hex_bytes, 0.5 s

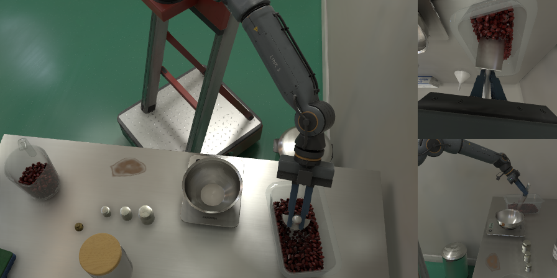R 204 1052 368, -11 75 -65, 97 -7 -24, 17. Camera 1205, -1 86 50, 100 1 0

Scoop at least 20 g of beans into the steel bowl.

7435E085F9ADACBC48FF3
